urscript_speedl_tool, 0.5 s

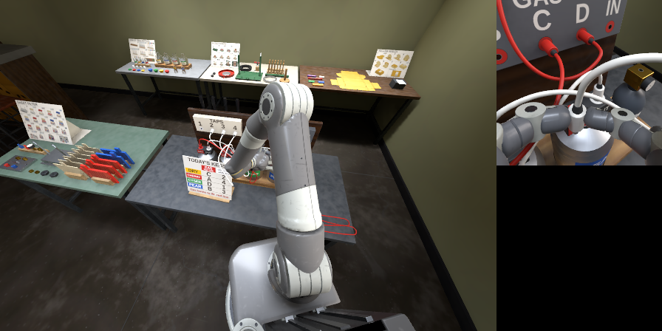R 134 675 634, 67 39 63, 68 0 -73, 11, tips 0 -20 158, 30 102 174, 0 14 161, -30 94 176. Base. Camera 1729, 0 77 64, 100 0 0

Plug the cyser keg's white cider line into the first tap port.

speedl(in_tool([0.027, -0.011, 0.079, 0.01, -0.02, -0.05]), a=5)
rq_move(255)
set_thumb([0.000, 0.003, -0.001])
set_index([0.000, 0.000, 0.000])
set_middle([0.000, -0.004, -0.001])
set_ring([0.000, 0.000, 0.000])
set_base([0.000, 0.000, 0.000])
